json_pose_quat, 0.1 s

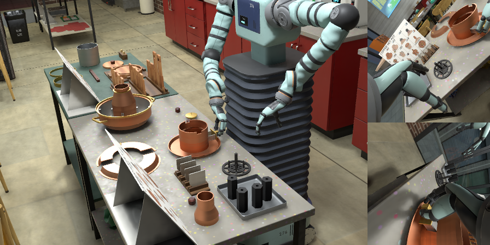R 316 141 789, 32 0 -95, 1 100 0, 17, tips 13 25 104, 18 53 105, 4 55 105. L 228 408 902, 0 0 -100, -100 0 0, 81, tips 13 10 103, 18 -89 104, 3 -89 105. Base. Camera 1069 1702 1687, -32 -84 -44, -92 39 -7
{"right": {"position": [0.316, 0.141, 0.789], "rotation": [0.163, 0.006, 0.987, -0.001], "gripper": 0.017, "thumb": [0.013, 0.025, 0.104], "index": [0.018, 0.053, 0.105], "middle": [0.004, 0.055, 0.105]}, "left": {"position": [0.228, 0.408, 0.902], "rotation": [0.001, 0.707, -0.707, -0.001], "gripper": 0.081, "thumb": [0.013, 0.010, 0.103], "index": [0.018, -0.089, 0.104], "middle": [0.003, -0.089, 0.105]}, "base": [0.000, 0.000, 0.000]}

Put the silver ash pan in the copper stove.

{"right": {"position": [0.317, 0.141, 0.789], "gripper": 0.021, "thumb": [0.013, 0.023, 0.105], "index": [0.018, 0.056, 0.106]}, "left": {"rotation": [0.000, 0.707, -0.707, -0.001]}}
